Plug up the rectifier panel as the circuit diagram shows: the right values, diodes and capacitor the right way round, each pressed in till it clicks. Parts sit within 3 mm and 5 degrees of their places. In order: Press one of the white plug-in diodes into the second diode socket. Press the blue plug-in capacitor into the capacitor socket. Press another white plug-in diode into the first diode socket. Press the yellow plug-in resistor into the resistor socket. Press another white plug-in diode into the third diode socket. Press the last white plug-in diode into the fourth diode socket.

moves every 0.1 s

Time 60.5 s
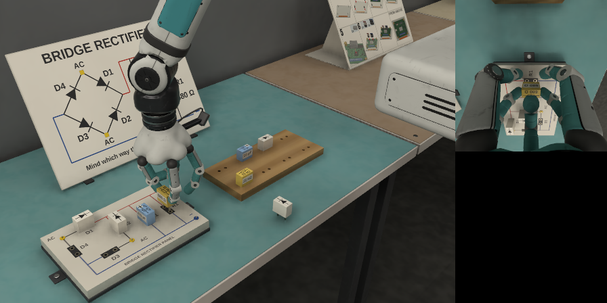C532 R473638440504600504480504402038t500463646i535489647m513519648r512483593l478492648e526490426

hold
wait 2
R502498501
hold
hold
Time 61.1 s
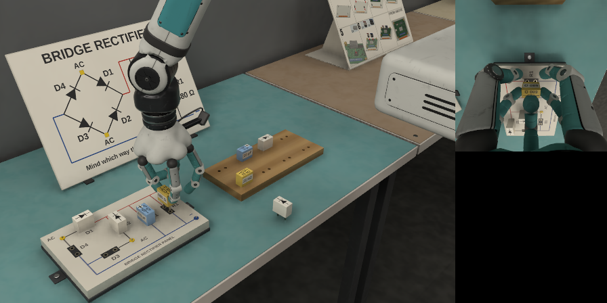C532 R474638440504600504481504402038t500463646i535489647m513519648r512483593l478492648e526490426

hold
R502500500
R502502500500499500500
R502504500
R501505500
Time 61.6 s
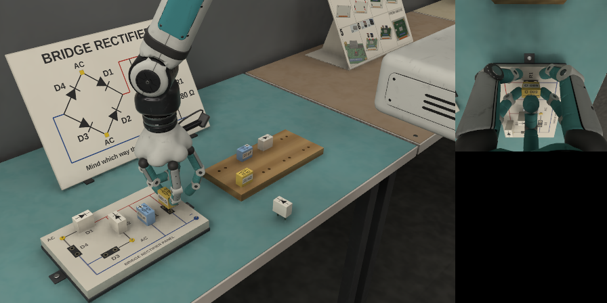C532 R474640440504600504481504402038t500463646i535489647m513519648r512483593l478492648e525491426

hold
hold
hold
R502503500
R502507500
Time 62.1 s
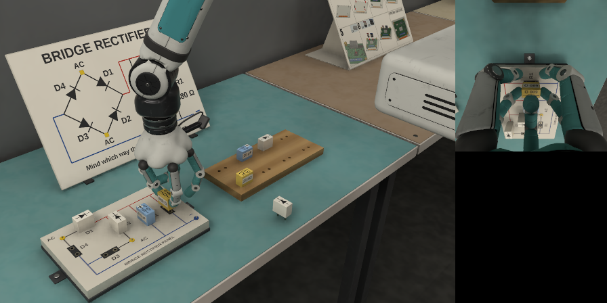C532 R474641440504600504481504402038t500463646i535489647m513519648r512483593l478492648e525492426

R501508500
R501506500
Rm498496498l504502498
Rm496493496l506503497
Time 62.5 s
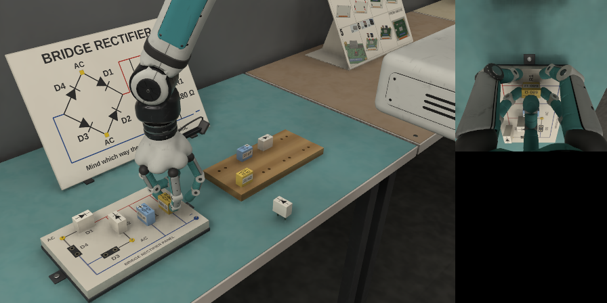C532 R474643440504600504481504402038t500463646i535489647m514519648r512483593l478492648e524494426

R502499500m495492495l508504495
R502495500m493490494l511506494
R502495500m492490494
Rl511507494
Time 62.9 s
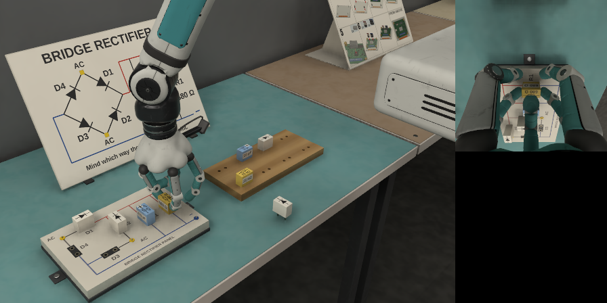C532 R474643440504600504481504402038t500463646i535489647m514519648r512483593l478492647e524493426

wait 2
Rm504505499l494498499
R502496500
Rl494497499
Rm505507500l493497500
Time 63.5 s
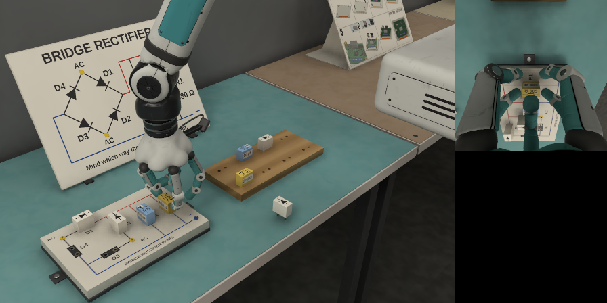C532 R474642440504600504481504402041t500463646i535489647m517523646r512483593l473491646e525493426

Rl494498500
Rm502504500
R501499500l498500500
hold
hold
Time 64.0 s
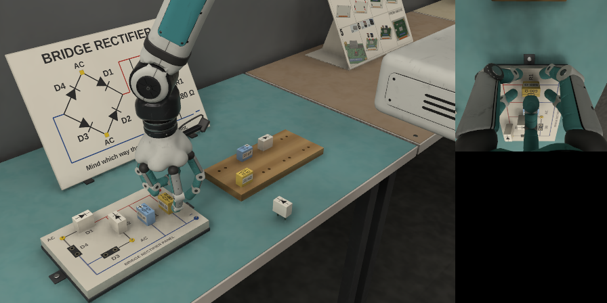C532 R474642440504600504481504402045t500463646i535489647m520528647r512483593l467489646e525493426

R501490500
R503480503500502500500
R514473515500511501500
R528473529500521501500
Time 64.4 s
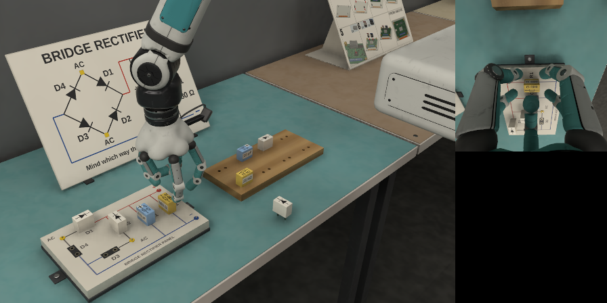C532 R476635443504600504475504403045t500463646i535489647m520528647r512483593l467489646e528487428

R537479540499529501500
R541486545499533501500
R543492547500535501500
R543494547501536501500
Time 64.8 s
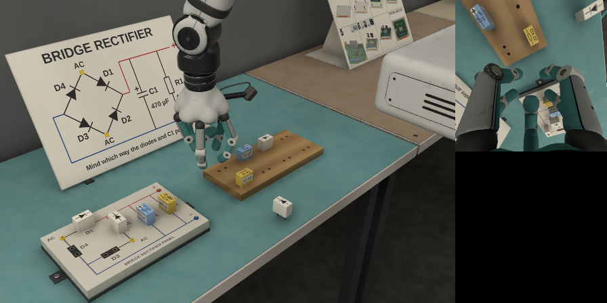C532 R492629461503600501434502425045t500463646i535489647m520528647r512483593l467489646e537477440

R543497546501536501500
R542499547500536501500
R542501547500536501500
R541502547500536500500
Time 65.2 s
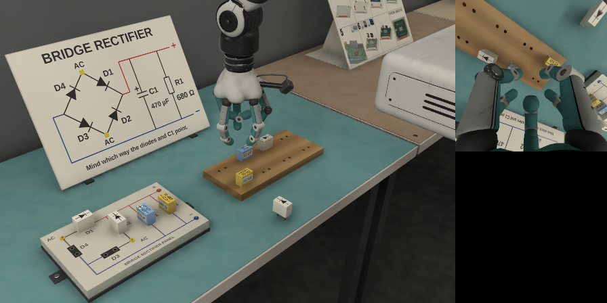C532 R510629481501600500404501470045t500463646i535489647m520528647r512483593l467489646e547475453

R540506545500534500500
R536509541501531500500
R526511529501522500500
R516511517501513500500
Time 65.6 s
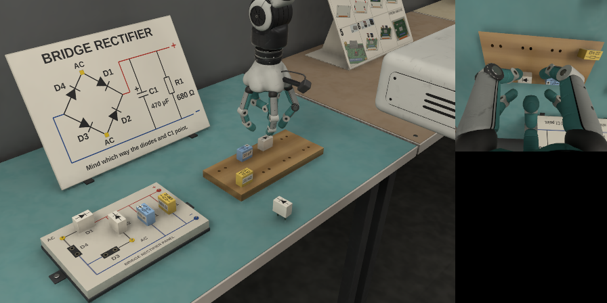C532 R525633498501600499401501514045t500463646i535489647m520528647r512483593l467489646e555478465

R507507507
hold
R501499500500500500500
hold
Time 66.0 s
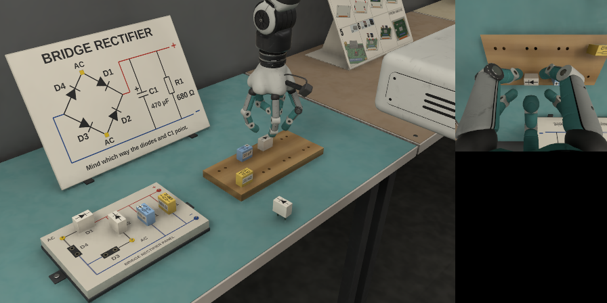C532 R526635500501600500402501519045t500463646i535489647m520528647r512483593l467489646e555480466

R501499500
hold
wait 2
R500499499
hold
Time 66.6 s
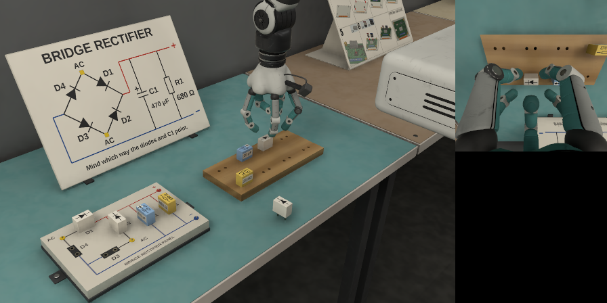C532 R526635500501600500402501519045t500463646i535489647m520528647r512483593l467489646e555480466

hold
hold
R502508500501500501500
R502517501
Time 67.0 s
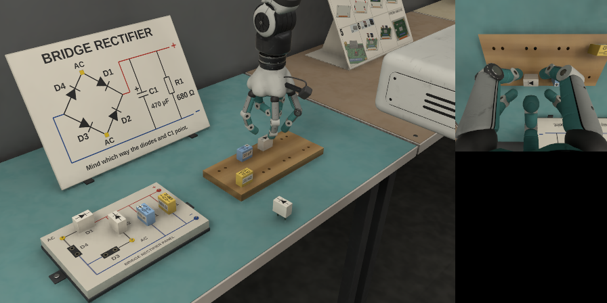C532 R526637500500600500402500519045t500463646i535489647m520528647r512483593l467489646e555481467

R502520500500500501500
R501519500
R502515499
R501510500
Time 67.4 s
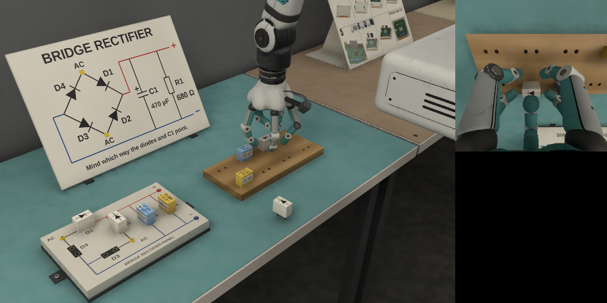C532 R526645500500600500402500519045t500463646i535489647m520528647r512483593l467489646e553487469

hold
hold
hold
Rm497495501l506502501
hold
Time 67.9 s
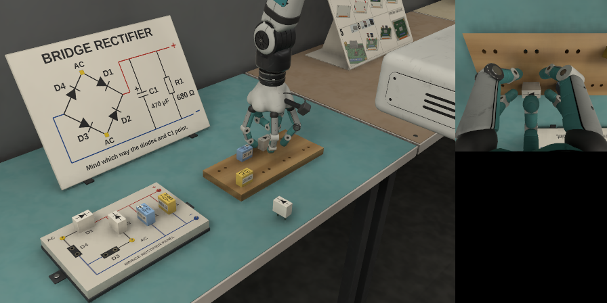C532 R526645500499600500402499519045t500463646i535489647m520528647r512483593l468489647e553488470

Rm497495501
Rm496494500l506502500
Rm495494499l507503499
Rm495493499l507503499
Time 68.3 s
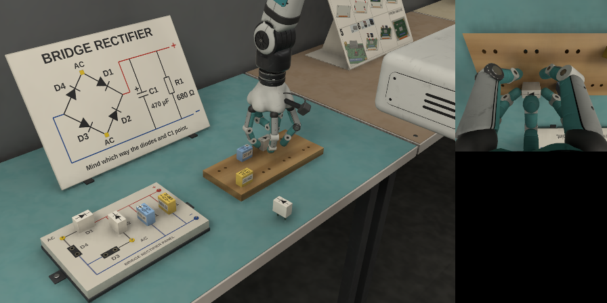C532 R526645500500600500402499519040t500463646i535489647m515521648r512483593l475492647e553488470

hold
Rm495493498l508503499
Rm493492497
Rm492492496l508504498
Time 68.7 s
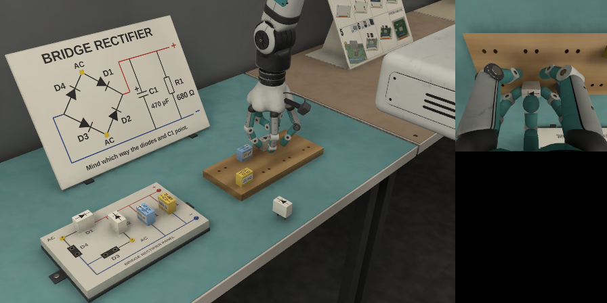C532 R526645500499600500402499519038t500463646i535489647m515518648r512483593l478492649e553488470

Rm490491494l511506495
Rm489492494l512507494
R501499499m488492494l512508494
R501491500
R500479499
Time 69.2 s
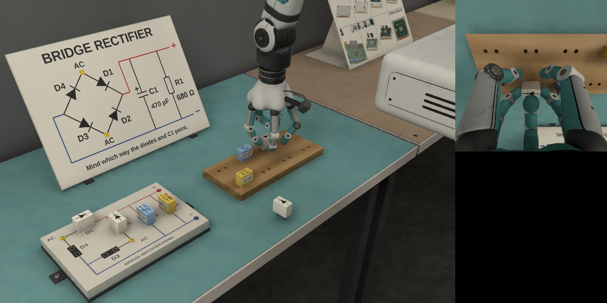C532 R526643500500600500402500519038t500463646i535489647m514519648r512483593l478492649e553487469

R495464492
R487455481
R475461467
R465473455
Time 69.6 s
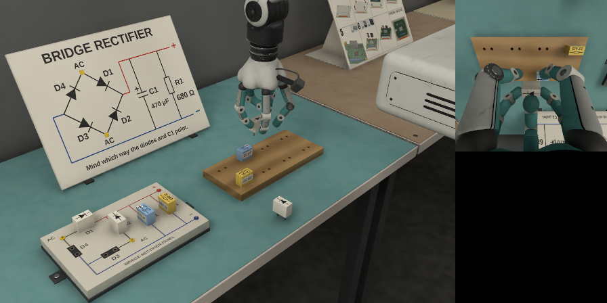C532 R518627489499600501402499519038t500463646i535489647m514519648r512483593l478492649e553474460

R459484449
R458489447499501500500
R459492447
R459494447
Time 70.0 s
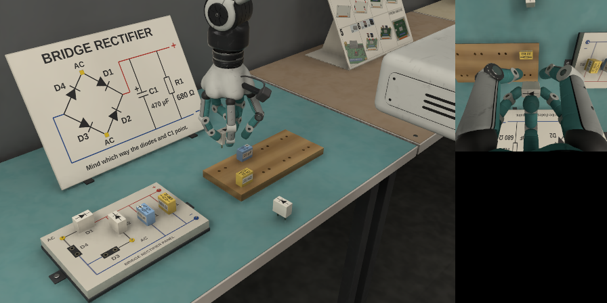C532 R500622467500600501402500520038t500463646i535489647m514519648r512483593l478492649e545471444

R459496446
R458498446
R458500447
R458502447
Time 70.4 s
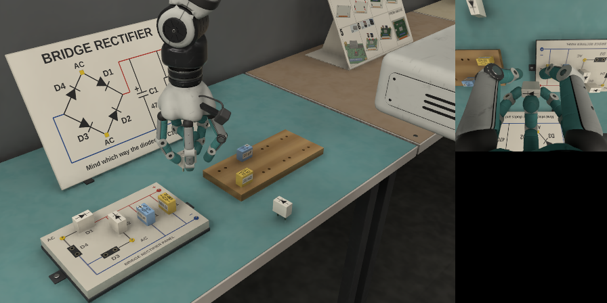C532 R481622444500600500402500520038t500463646i535489647m514519648r512483593l478492649e536473430

R459504447
R459505447
R459508447
R460511448500501500500
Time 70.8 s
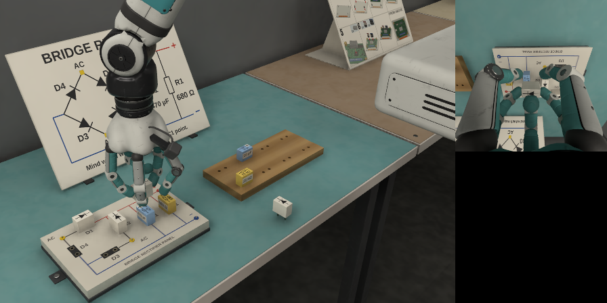C532 R463626421500600500402500520038t500463646i535489647m514519648r512483593l478492649e528482417

R463519452
R469525460
R483526477
R496521493
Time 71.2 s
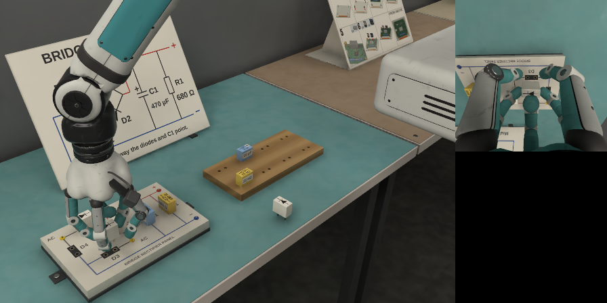C532 R451636407501600501402501521038t500463646i535489647m514519648r512483593l478492649e521497408

R501512501
R502504501
hold
hold
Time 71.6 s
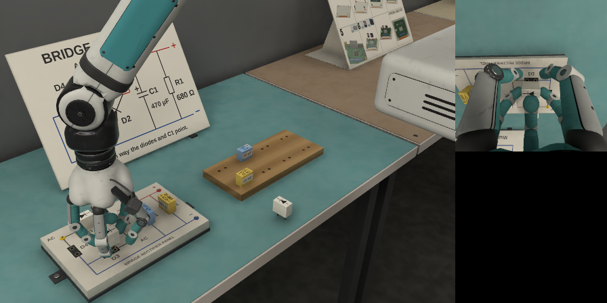C532 R452638407500600500402500521038t500463646i535489647m514519648r512483593l478492649e520500408

R501499500
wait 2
R501501500499498500500
R501503500499497500500
R501504500
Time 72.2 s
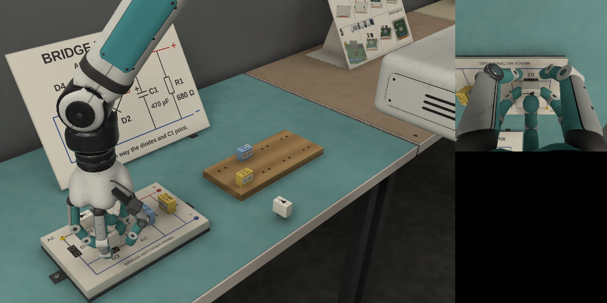C532 R452639407501600500402501519038t500463646i535489647m513519648r512483593l478492649e520501408

R501504500
hold
hold
hold
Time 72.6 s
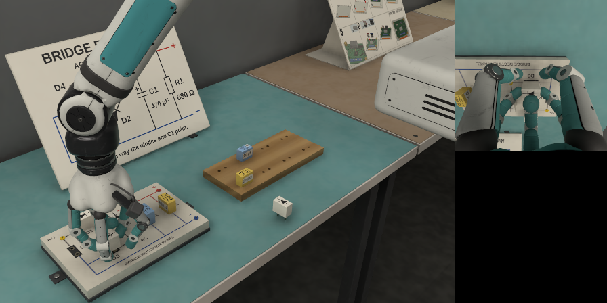C532 R451641407500600500402501518038t500463646i535489647m513519648r512483593l478492649e520502408

hold
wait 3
R502503500
R502507500
R502508500501499500500
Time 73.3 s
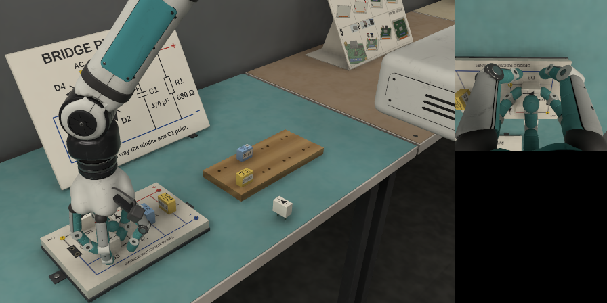C532 R452643407501600500402501518038t500463646i535489647m514519648r512483593l478492649e520503408

R501506500
hold
Rm498497498l504503497
R502500500m497496497l505505497
R502496500m495495496l506507496
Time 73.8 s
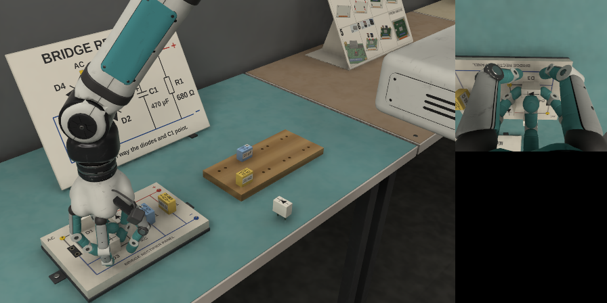C532 R451643408500600501402500518038t500463646i535489647m515518648r512483593l478491648e519504408

R502495500m493494495l508509495
Rm490492494l511510494
Rl511510494
hold
Rm504506500l494498499
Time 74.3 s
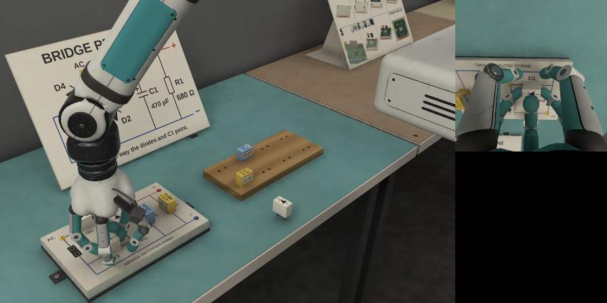C532 R452643407501600500402501518039t500463646i535489647m514520648r512483593l478493648e519503408

Rm504505499
hold
Rm505506500l493498499
Rm503504500l493498500
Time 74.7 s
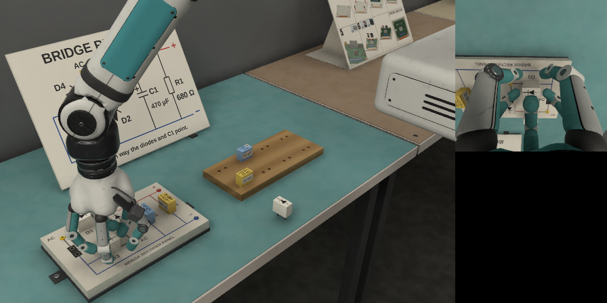C532 R452642408501600500402500518044t500463646i535489647m519526647r512483593l471491646e520503408

Rl495498500
hold
hold
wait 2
R502490500
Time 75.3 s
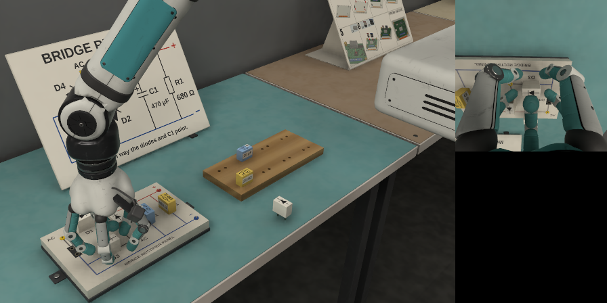C532 R452642408501600500402500518045t500463646i535489647m520527647r512483593l467489647e520503408

R503481501500501501500
R510477504500505501500
R520478508500509501500
R533481513499516501500
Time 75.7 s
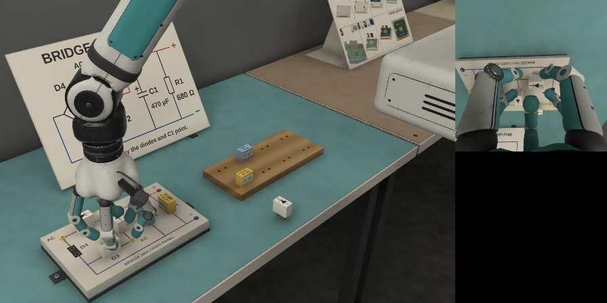C532 R456634409499600500403499524045t500463646i535489647m520527647r512483593l467489647e523493409

R544485517499522500500
R552490520500526500500
R555493522500528500500
R557495523499530500500
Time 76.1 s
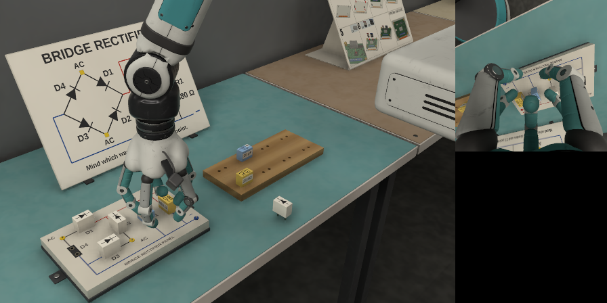C532 R476630417498600500418499558045t500463646i535489647m520527647r512483593l467489647e529479414

R557497523499531500500
R557499523500531500500
R557500523500532499500
R557502524500533499500
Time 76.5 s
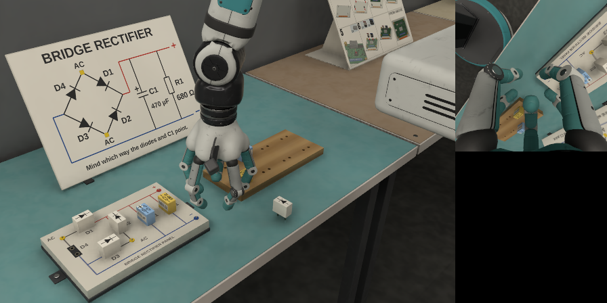C532 R500629427498600500453499589045t500463646i535489647m520527647r512483593l467489647e536471421

R556504524500534500500
R554507523500534500500
R550510522500532499500
R536512516499523499500
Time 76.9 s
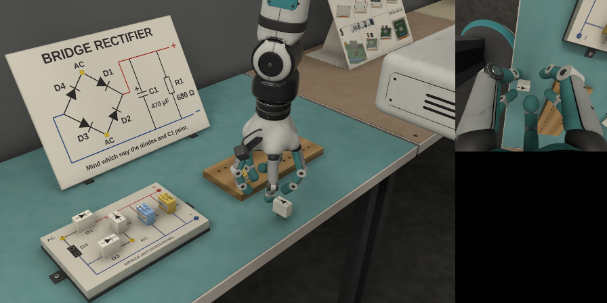C532 R523633437498600500502500600045t500463646i535489647m520527647r512483593l467489647e540469432

R521511509499513499500
R510507503500505499500
R504502501500502500500
hold
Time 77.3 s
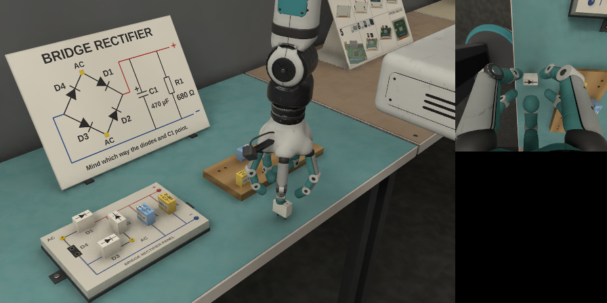C532 R528636439500600500514500599045t500463646i535489647m520527647r512483593l467489647e539472435

hold
R502507500
R502515499
R502520499
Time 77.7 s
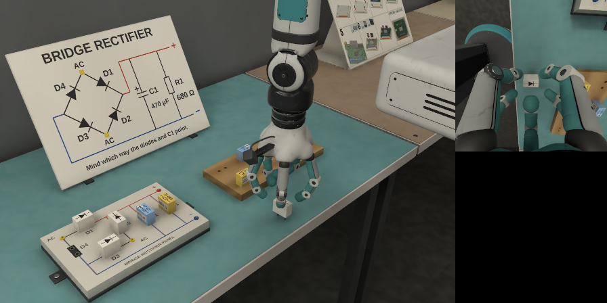C532 R528639439500600500514500599045t500463646i535489647m520527647r512483593l467489647e537475436

R501519499
R501514500
R501509500
R502504500
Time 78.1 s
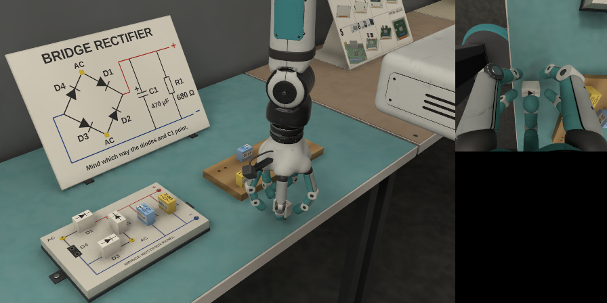C532 R528646439500600500514500599045t500463646i535489647m520527647r512483593l467489647e534481437

R502501500
hold
hold
Rm496495501l506502501
hold
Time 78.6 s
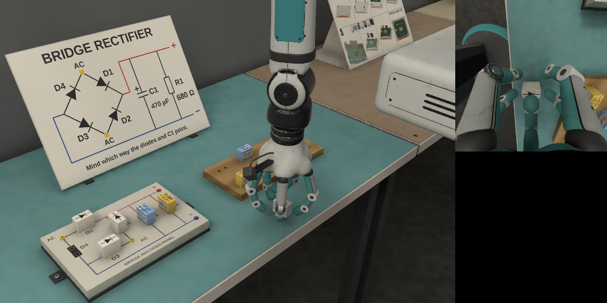C532 R528646439500600500514500599044t500463646i535489647m519526647r512483593l469490647e533482438

hold
Rm496494500l507502500
Rm495493499l507502499
Rl508503499
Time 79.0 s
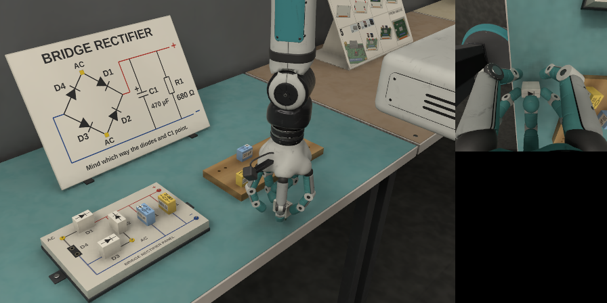C532 R528646439500600500514500599039t500463646i535489647m515520648r512483593l476492648e534482438

hold
Rm495494497l508504498
Rm492492496l509504497
Rl510505496
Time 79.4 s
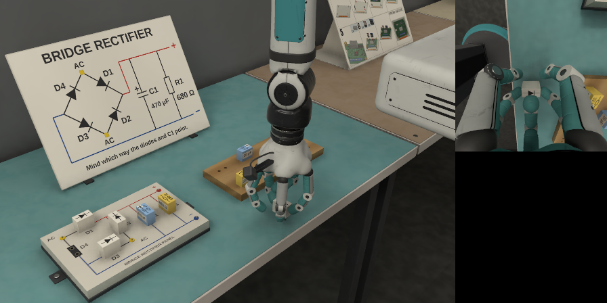C532 R528646439500600500514500599038t500463646i535489647m515518648r512483593l478492648e534482438

Rm490492495l511506495
Rm489492494l512507494
Rm488492494l511508494
hold
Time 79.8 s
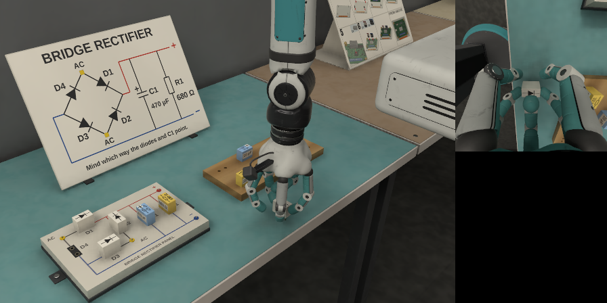C532 R528646439500600500514500599038t500463646i535489647m514519648r512483593l478492648e534482438

R501495500
R501486500
R495478497501500501500
R483474493501499503500
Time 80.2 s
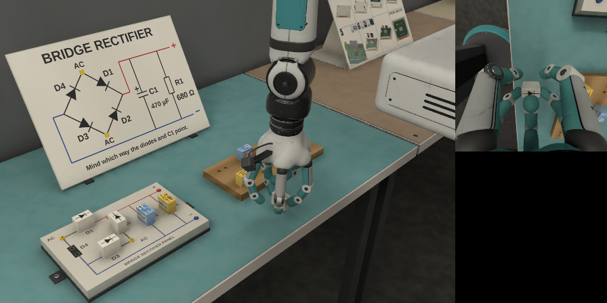C532 R526640439498600501514500599038t500463646i535489647m513519648r512483593l477492648e536477436

R467475488501497503500
R451478484500497501500
R441482481500497500500
R439486479
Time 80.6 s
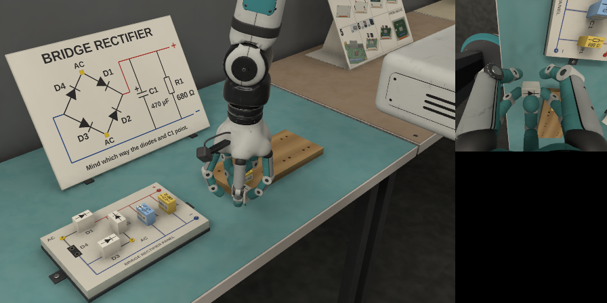C532 R504631432497600501510499599038t500463646i535489647m513519648r512483593l477492648e537471426

R439488479499500499500
R438489480499501499500
R438491480499502500500
R439493480499502500500
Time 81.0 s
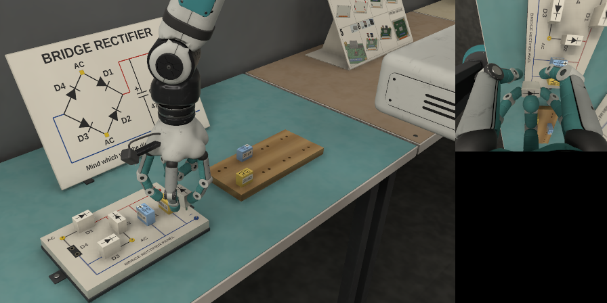C532 R477627423498600501512500599038t500463646i535489647m513519648r512483593l477492648e532476418

R441495480499502500500
R444497481499503500500
R448499483499503500500
R452500485499503501500
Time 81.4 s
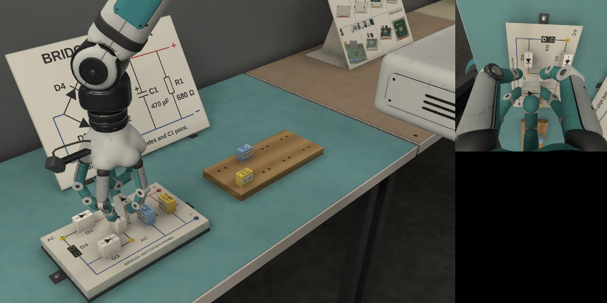C532 R453627415500600499516501599038t500463646i535489647m513519648r512483593l477492648e525488413

R456502486499503501500
R459505486499503501500
R466509488499503502500
R475514492
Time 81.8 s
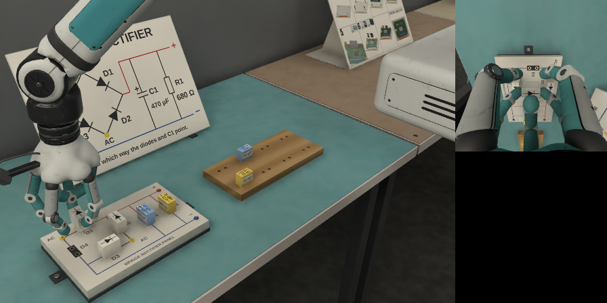C532 R436630410499600498520502598038t500463646i535489647m513519648r512483593l477492648e519504410

R486517495499501501500
R495519498
R500516500500500501500
R502508500
